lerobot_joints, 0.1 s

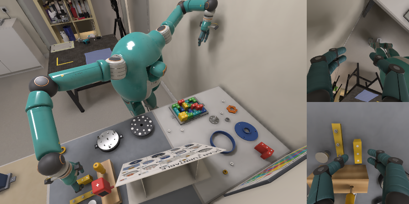R joints 104 127 -124 85 -73 68 -2, 200 -703 74, -1 -1 -100, -90 45 1, 46, tips 0 -32 145, 12 31 146, -12 31 146. L joints 113 120 -78 125 -62 104 -59, 262 415 285, 0 0 -100, -1 -100 0, 56, tips 0 37 146, 12 -36 146, -12 -36 147. Torso joints 475. Base. Camera 567 -609 787, -39 51 -76, 81 59 -2
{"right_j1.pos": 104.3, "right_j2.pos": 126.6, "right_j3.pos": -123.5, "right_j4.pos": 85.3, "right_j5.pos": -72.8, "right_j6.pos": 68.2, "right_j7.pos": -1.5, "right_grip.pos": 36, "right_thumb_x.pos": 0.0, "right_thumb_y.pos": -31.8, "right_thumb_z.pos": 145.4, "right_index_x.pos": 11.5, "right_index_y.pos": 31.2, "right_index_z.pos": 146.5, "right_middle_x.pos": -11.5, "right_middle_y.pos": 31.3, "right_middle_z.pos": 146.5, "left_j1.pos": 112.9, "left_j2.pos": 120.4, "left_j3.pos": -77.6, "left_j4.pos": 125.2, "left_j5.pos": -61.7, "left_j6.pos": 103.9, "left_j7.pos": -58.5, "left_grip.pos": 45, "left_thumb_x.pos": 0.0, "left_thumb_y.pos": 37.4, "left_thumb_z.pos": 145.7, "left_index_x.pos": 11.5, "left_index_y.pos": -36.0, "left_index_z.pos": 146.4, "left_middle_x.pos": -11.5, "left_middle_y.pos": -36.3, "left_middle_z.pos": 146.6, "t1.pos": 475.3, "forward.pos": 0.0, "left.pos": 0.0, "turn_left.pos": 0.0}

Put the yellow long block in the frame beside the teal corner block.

{"right_j1.pos": 103.9, "right_j2.pos": 125.5, "right_j3.pos": -125.8, "right_j4.pos": 85.0, "right_j5.pos": -71.8, "right_j6.pos": 65.6, "right_j7.pos": -1.9, "right_grip.pos": 29, "right_thumb_x.pos": 0.0, "right_thumb_y.pos": -28.8, "right_thumb_z.pos": 145.4, "right_index_x.pos": 11.5, "right_index_y.pos": 29.2, "right_index_z.pos": 146.5, "right_middle_x.pos": -11.5, "right_middle_y.pos": 29.3, "right_middle_z.pos": 146.5, "left_j1.pos": 112.9, "left_j2.pos": 120.5, "left_j3.pos": -77.6, "left_j4.pos": 125.3, "left_j5.pos": -61.7, "left_j6.pos": 103.9, "left_j7.pos": -58.6, "left_grip.pos": 45, "left_thumb_x.pos": 0.0, "left_thumb_y.pos": 37.7, "left_thumb_z.pos": 145.8, "left_index_x.pos": 11.5, "left_index_y.pos": -36.6, "left_index_z.pos": 146.4, "left_middle_x.pos": -11.5, "left_middle_y.pos": -36.4, "left_middle_z.pos": 146.6, "t1.pos": 475.2, "forward.pos": 0.0, "left.pos": -0.1, "turn_left.pos": 0.0}
